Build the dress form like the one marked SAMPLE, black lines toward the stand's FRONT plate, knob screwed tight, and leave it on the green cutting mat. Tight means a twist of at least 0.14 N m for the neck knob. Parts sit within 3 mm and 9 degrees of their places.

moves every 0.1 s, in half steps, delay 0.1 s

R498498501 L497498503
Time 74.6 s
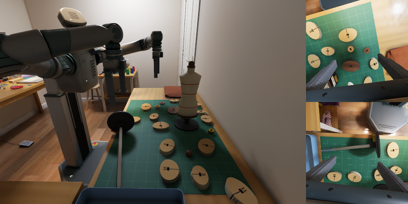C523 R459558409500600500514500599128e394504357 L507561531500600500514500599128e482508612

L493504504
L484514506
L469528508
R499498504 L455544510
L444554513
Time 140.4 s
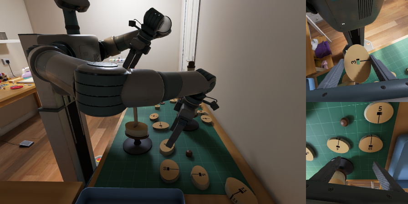C523 R516592381463592511471500404100e471518326 L466531436448583518532500595079e513479508

R503508534507552510500 L535444400500510500500e465486386
R503508534507550510500 L532480397e468504389
R503508534508550509500 L524508411500502500500e474518405
R503508534508552509500 L518520432e481522428
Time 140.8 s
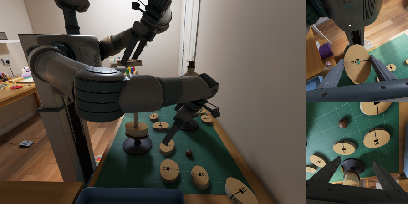C523 R516594386463589525445500417100e470520325 L472520421448583522539500592079e508475491

R502510536508552509500 L510520459e488518455
R502510536510552509500
R502510536510552507500
R502510536511552505500
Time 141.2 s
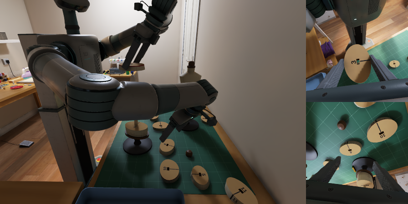C523 R517596392468586540422500438100e466524321 L475523412448583522539500592079e506477482

R501512534511552505500
R501512534513552504500
R501514532513552504500
R501514534513552504500
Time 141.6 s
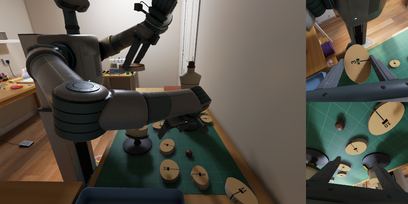C523 R517598396477583551409500460100e461526318 L475523412449583522539500592079e506477482

R499516533512550501500
R497518530512552501500
R497520530513552500500
R496522528513552500500e455514476
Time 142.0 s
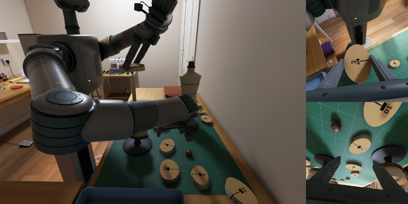C523 R517601401492579561401500487100e454529313 L475523412449583522539500592079e506477482

R497522526513552498500e455508476
R495524524513550498500e456510479
R494526519513550498500
R493526517511546497500
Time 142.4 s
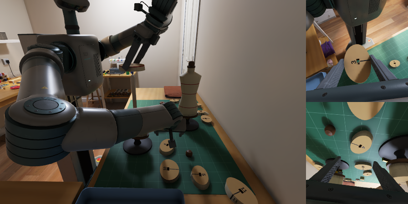C523 R517605405511574566401500515100e447531309 L475523412449583522539500592079e506477482

R495524511509538496500
R495520509507526496500
R498512508505516497500
R496506505
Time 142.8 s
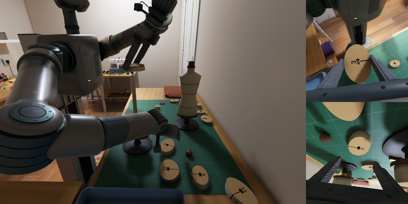C523 R516609407527570566407500538100e441533306 L475523412449583522539500592079e506477482

hold
hold
hold
hold
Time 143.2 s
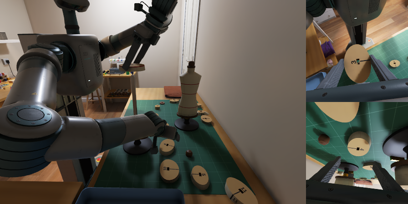C523 R516610407529569566408500540100e441533306 L475523412449583522539500592079e506477482

R499518502 L499500502
R499538504500498500500 L499504502
R499556504 L499512502
R499560504 L499520502
R499554502 L499524504
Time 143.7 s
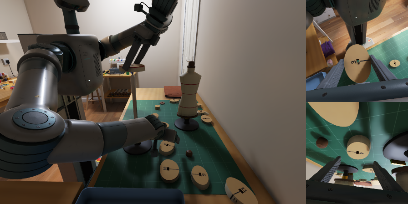C523 R516616407528569566408500539100e442537308 L475524412449583522539500592079e506478482

R499542504498500499491 L499526504
R499526502 L497528503
L497530503
L497538503
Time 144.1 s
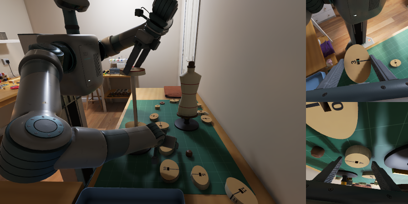C523 R516622407528570566408500539091e442540309 L475528412449583522539500592079e507480482

R498500501500500500482 L499550502
L499574502e512544501
L499600504e515558498
L499624504e516570501
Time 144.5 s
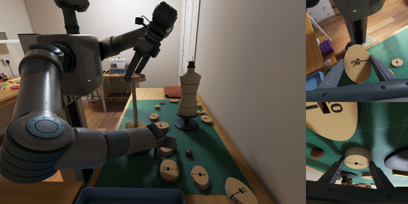C523 R516623407528570566408500539076e442540309 L475536412448583522539500592079e508485482

R497498503500500500495 L497640503e516580501
L499650502
L499652502
L498652501
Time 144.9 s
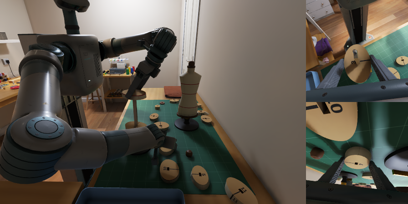C523 R516623407528570566408500539076e442540309 L475560412448583522539500592079e511500482

L498648501e504592495
L497634503e500584494
L497616503e497568495
L497588503
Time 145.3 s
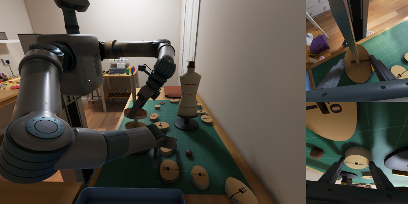C523 R516623407528569566408500539076e442540309 L475583412448583522539500592079e512514481

L499560502
L499534502
hold
hold
